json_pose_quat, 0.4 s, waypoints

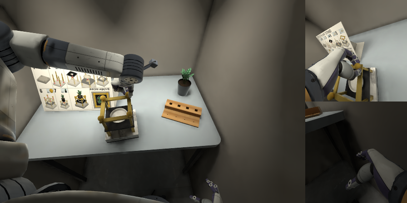R 259 -201 672, 50 50 -70, 70 -71 0, 96, tips 15 -12 123, 21 106 124, 4 106 125, -13 107 122, -28 104 102. L 519 210 1009, 0 0 -100, -64 -77 0, 17, tips 16 -31 123, 24 -64 125, 6 -63 124, -10 -40 63, -21 -39 57. Base. Camera 128 14 1430, 65 13 -75, 19 -98 0
{"right": {"position": [0.259, -0.201, 0.672], "rotation": [0.148, -0.853, -0.351, -0.355], "gripper": 0.096, "thumb": [0.015, -0.012, 0.123], "index": [0.021, 0.106, 0.124], "middle": [0.004, 0.106, 0.125], "ring": [-0.013, 0.107, 0.122], "little": [-0.028, 0.104, 0.102]}, "left": {"position": [0.519, 0.210, 1.009], "rotation": [0.001, -0.940, 0.340, 0.001], "gripper": 0.017, "thumb": [0.016, -0.031, 0.123], "index": [0.024, -0.064, 0.125], "middle": [0.006, -0.063, 0.124], "ring": [-0.010, -0.040, 0.063], "little": [-0.021, -0.039, 0.057]}, "base": [0.000, 0.000, 0.000]}

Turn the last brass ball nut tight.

{"right": {"position": [0.258, -0.201, 0.672]}, "left": {"position": [0.518, 0.211, 1.010], "rotation": [-0.002, -0.749, 0.662, -0.001], "gripper": 0.001, "thumb": [0.017, -0.049, 0.118], "index": [0.022, -0.052, 0.122], "middle": [0.006, -0.054, 0.121], "ring": [-0.010, -0.040, 0.059], "little": [-0.021, -0.040, 0.053]}}
